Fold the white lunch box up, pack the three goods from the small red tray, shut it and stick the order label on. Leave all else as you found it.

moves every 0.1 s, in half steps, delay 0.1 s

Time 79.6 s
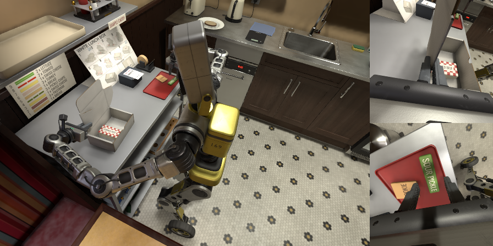C549 R501723551500600500584500446054e569663527 L401703419531541586594499466006e445687333

R500530500
R500510500500500500496
hold
R500498500500500500496
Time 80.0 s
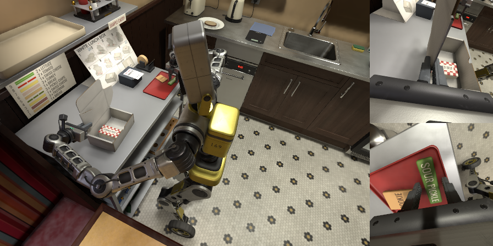C549 R501731551500600501584500446046e568663527 L401703419531541586594499466006e445687333

hold
R500500500500500500496
hold
R500500500500500500496
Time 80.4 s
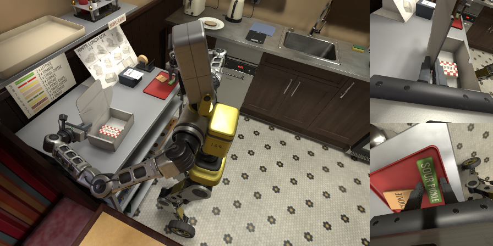C549 R501730551500600501584500446038e568663527 L401703419531541586594499466006e445687333

hold
R500500500500500500496
hold
R500500500500500500496
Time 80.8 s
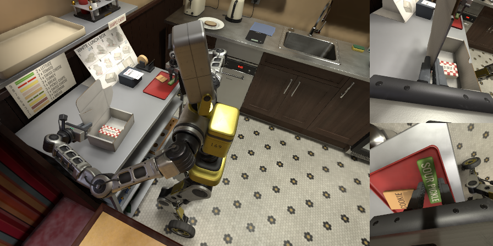C549 R501730551500600501584500446029e568663527 L401703419531541586594499466006e445687333

hold
R500500500500500500496
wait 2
R500452500
R494412492500496500500
R467422455500472500500
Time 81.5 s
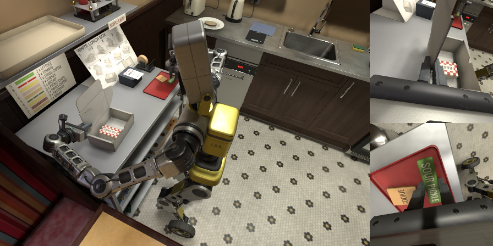C549 R500721550499600501585501447029e569663527 L401703419531541586594499466006e445687333

R436458417500444500500
R418476400500430500500
R416480395500428500500
R416480393500428500500e414456509
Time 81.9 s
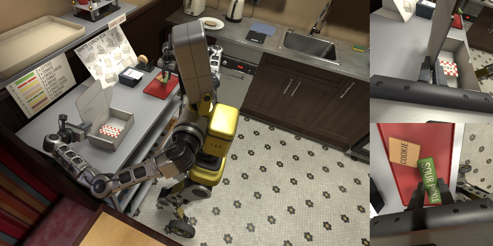C549 R485714531500600501600501491029e557658530 L401703419531541586594499466006e445687333

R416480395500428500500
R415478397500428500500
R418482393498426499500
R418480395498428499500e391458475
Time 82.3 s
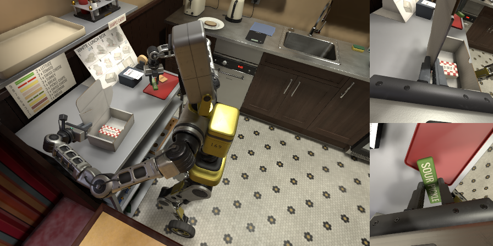C549 R469710511500600501593500538029e541650530 L401703419531541586594499466006e445687333

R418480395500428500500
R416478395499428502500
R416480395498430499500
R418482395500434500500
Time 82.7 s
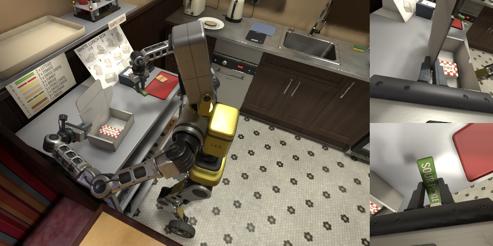C549 R448706485500600501555499584029e511642520 L401703419531541586594499467006e445687333

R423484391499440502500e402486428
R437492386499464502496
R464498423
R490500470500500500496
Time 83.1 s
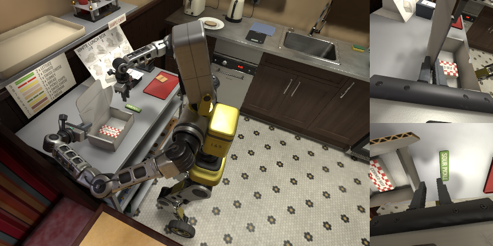C549 R435704463500600501528499596022e493640506 L401703419531541586594499467006e445687333

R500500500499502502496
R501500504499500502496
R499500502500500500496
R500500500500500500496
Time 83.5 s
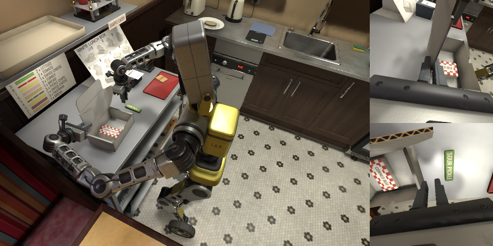C549 R435704463500600501528499596014e493640506 L401703419531541586594499466006e445687333

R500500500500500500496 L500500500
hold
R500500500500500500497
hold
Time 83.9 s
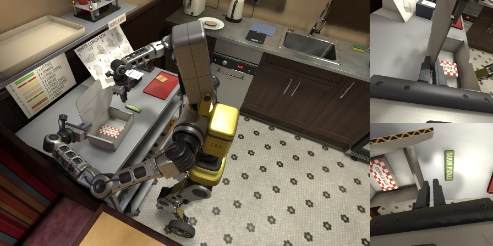C549 R435704463500600501528499596002e493640506 L401703419531541586594499466006e445687333

R505508510500502500540
R521530537500510500540
R530552561498518499540
R532566563498520499513
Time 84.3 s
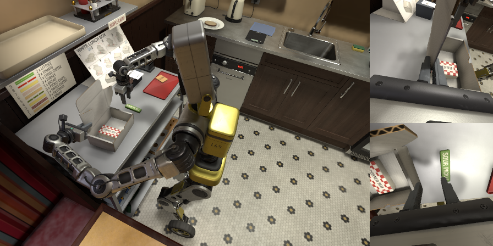C549 R439710470500600500535500594050e498643511 L401703419531541586594499466006e445687333

R524572548500514500500
R514582525
R504584507500502500500
R500570500e487526494
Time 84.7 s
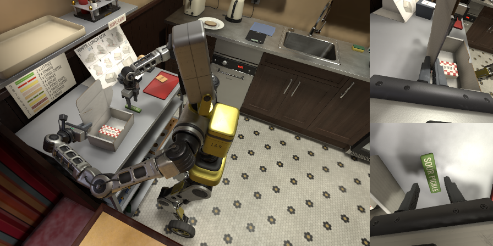C549 R442727477500600500541500591054e500651515 L401703419531541586594499466006e445687333

R500548500500500500496
R500522500
hold
R500500500
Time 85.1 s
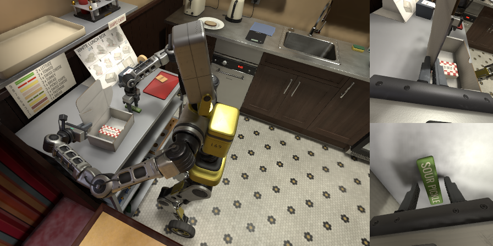C549 R442733477500600500541500591054e499653514 L401703419531541586594499466006e445687333

hold
hold
R500500500500500500496
hold
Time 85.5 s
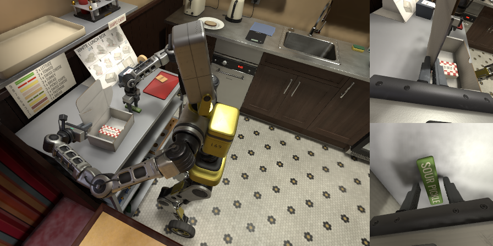C549 R442733477500600500541500591046e499653514 L401703419531541586594499466006e445687333

R500498500500500500496
hold
R500500500500500500496
hold
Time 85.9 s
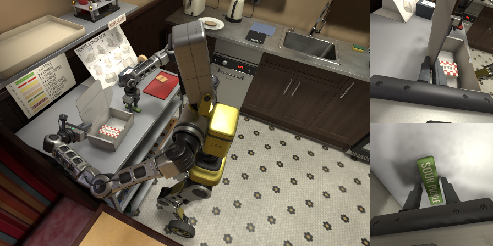C549 R442733477500600500541500591038e499653514 L401703419531541586594499466006e445687333

R500500500500500500496
hold
R500500500500500500496
hold
